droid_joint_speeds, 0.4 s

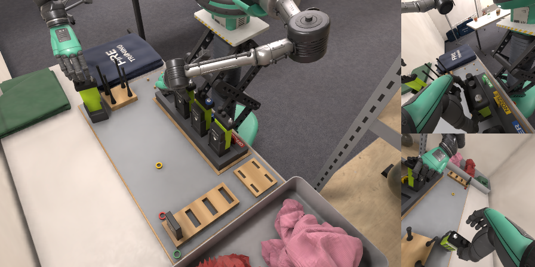R joints 86 5 -62 43 91 -77 -48, 610 39 232, -1 -1 -100, 16 99 -1, 59, tips 15 10 124, 21 84 126, 4 84 125, -12 83 122, -28 85 109. L joints 102 71 -110 105 130 -69 -62, 374 233 152, -27 -1 -96, -5 100 0, 41, tips 17 -7 118, 16 -83 120, 7 -44 65, -10 -42 57, -22 -41 51. Torso joints 289. Base. Camera 698 825 786, -35 -51 -79, -82 57 0

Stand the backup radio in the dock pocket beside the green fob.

[-0.01, -0.01, 0.00, -0.01, -0.01, 0.01, -0.01, 0.53, 0.001, 0.023, -0.005, 0.000, -0.019, -0.001, 0.000, -0.010, 0.000, 0.000, -0.006, 0.000, 0.000, -0.007, 0.000, 0.21, 0.31, 0.16, 0.24, -0.08, 0.05, 0.67, 0.52, 0.000, 0.000, 0.000, -0.002, -0.008, 0.000, 0.000, 0.000, 0.013, 0.000, 0.006, 0.011, 0.002, 0.002, 0.015, 0.000, 0.000, 0.000, 0.000]
